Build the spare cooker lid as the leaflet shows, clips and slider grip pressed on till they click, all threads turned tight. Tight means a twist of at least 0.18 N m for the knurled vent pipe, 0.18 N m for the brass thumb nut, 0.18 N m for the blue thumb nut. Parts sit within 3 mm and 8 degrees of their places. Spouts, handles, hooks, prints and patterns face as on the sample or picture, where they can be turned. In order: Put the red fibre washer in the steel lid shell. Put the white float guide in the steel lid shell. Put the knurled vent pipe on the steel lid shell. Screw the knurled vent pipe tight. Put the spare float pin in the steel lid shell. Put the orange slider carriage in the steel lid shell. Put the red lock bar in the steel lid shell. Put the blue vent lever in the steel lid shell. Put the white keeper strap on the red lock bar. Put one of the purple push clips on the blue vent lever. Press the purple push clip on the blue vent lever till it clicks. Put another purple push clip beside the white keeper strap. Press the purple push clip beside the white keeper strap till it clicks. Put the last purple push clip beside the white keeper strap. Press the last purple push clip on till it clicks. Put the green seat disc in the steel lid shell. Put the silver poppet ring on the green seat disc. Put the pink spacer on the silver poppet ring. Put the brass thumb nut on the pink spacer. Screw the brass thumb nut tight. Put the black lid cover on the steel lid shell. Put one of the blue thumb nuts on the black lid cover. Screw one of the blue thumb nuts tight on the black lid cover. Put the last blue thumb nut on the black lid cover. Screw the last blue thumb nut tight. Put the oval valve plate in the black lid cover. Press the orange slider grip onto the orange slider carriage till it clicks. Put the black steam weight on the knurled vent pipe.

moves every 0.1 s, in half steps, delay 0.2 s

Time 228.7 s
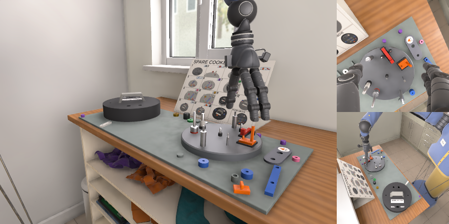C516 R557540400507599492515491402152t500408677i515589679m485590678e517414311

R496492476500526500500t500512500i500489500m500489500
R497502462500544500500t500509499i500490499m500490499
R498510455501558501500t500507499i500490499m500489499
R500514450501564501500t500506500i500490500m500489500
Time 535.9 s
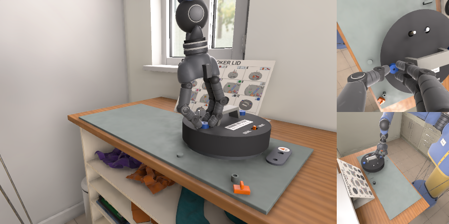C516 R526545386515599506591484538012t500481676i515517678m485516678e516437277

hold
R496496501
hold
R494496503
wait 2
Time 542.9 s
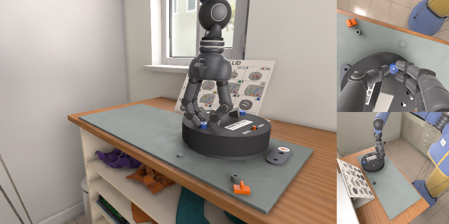C516 R527545386495600504423494564012t500481677i515516677m485516678e516428281

R494496500510596505500e488526456
R494496500510594502500
R493496501507590499500
R494496503506588500500e496516484
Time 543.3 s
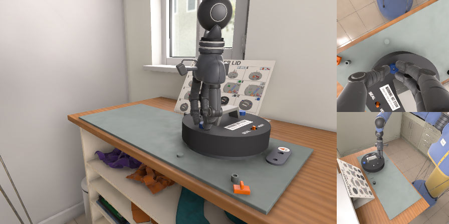C516 R527545386498599513485487598012t500482676i515516677m485516678e514434272

R493496504503586500500
R494496506501586499500e505500511
R494496506501584499500e507496519
R494496506500584500500e511498529
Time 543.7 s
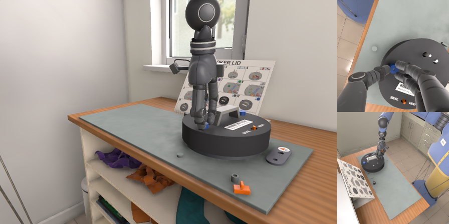C516 R526545386508599514548484586011t500482676i515515677m485516678e513437269

R497496506500584500500i500496499m500494497e513500534
R497496506500564500500
hold
R499496501500506500500
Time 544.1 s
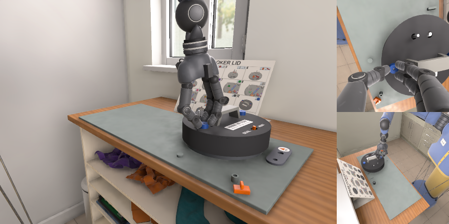C516 R526545386515599507589484543011t500482676i515515677m485515678e515436276

hold
hold
R497496503499494499500t500504498i500498499m500498499e499494499
R499496501499486499500t500499500i500501500m500501500e496486496
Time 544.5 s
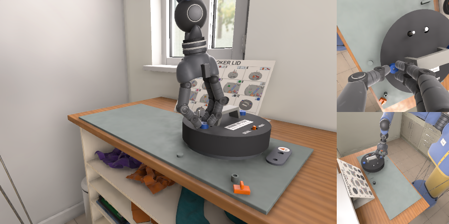C516 R525545386515599507592484537011t500482676i515515677m485515677e516436277

R499494501500474500500t500498500i500502500m500502500e490476490
R497492500500464500500t500498500i500503500m500504500
R499490499500446500500t500497500i500504500m500505500e488494470
R500492497500426500500m500503500e487500463
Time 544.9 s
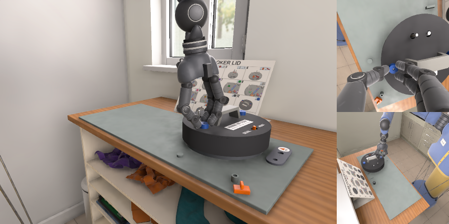C516 R526545386514599508586484549014t500479677i515516677m485516677e515432277

R500492497500416500500i500503500m500503501e487502463
R500494497499412501500i500502500e491506473
R500494500499412501500m500502501
R501494501497412500500i500501501e499498499
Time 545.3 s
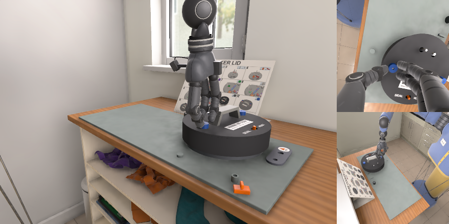C516 R526544386508599514547484587021t500477677i515520677m485520677e513430271

R501496501494410500500
R500496503493410498500i500501500e506482530
R500498503492408497500
R500498506490406495500
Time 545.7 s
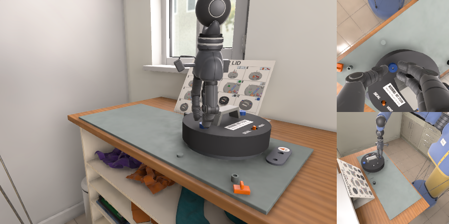C516 R526543386498599513483486598022t500477677i515522678m485521678e512429271

R498498504490404493500e510474548
R498498504492404491500
R497496503495402491500e502472537
R496498501496398490500
